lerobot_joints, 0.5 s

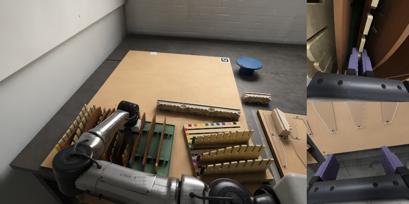R joints 87 77 -75 128 97 -100 52, 379 -360 220, 0 0 -100, 0 -100 0, 94. L joints 92 90 -105 102 -93 78 13, 387 574 79, 0 0 -100, 1 -100 0, 6. Torso joints 243. Camera -130 357 756, 75 16 -64, 20 -98 -1
{"right_j1.pos": 87.3, "right_j2.pos": 76.6, "right_j3.pos": -75.0, "right_j4.pos": 127.8, "right_j5.pos": 97.2, "right_j6.pos": -100.2, "right_j7.pos": 51.7, "right_grip.pos": 100, "left_j1.pos": 92.4, "left_j2.pos": 90.1, "left_j3.pos": -104.9, "left_j4.pos": 101.7, "left_j5.pos": -92.7, "left_j6.pos": 77.9, "left_j7.pos": 12.6, "left_grip.pos": 6, "t1.pos": 243.1}

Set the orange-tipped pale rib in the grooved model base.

{"right_j1.pos": 87.3, "right_j2.pos": 76.6, "right_j3.pos": -75.0, "right_j4.pos": 127.8, "right_j5.pos": 97.2, "right_j6.pos": -100.2, "right_j7.pos": 51.7, "right_grip.pos": 100, "left_j1.pos": 97.8, "left_j2.pos": 91.2, "left_j3.pos": -94.7, "left_j4.pos": 102.8, "left_j5.pos": -89.6, "left_j6.pos": 93.2, "left_j7.pos": 12.3, "left_grip.pos": 0, "t1.pos": 243.1}
